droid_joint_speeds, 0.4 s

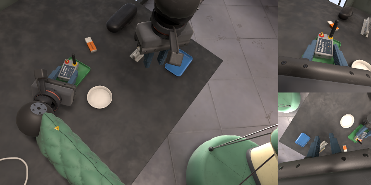R joints -24 126 38 120 122 -80 131, 611 -331 232, 0 0 -100, 100 10 0, 26. L joints 81 -9 -82 48 -40 62 -76, 833 -443 37, -39 -83 -41, -91 42 0, 44. Torso joints 460. Camera 785 -43 700, -22 -40 -89, -96 22 14

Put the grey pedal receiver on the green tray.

[0.00, 0.00, 0.00, 0.00, 0.00, 0.00, 0.00, 0.76, -0.03, 0.00, 0.00, -0.01, -0.01, -0.01, -0.02, 0.69, 0.000]
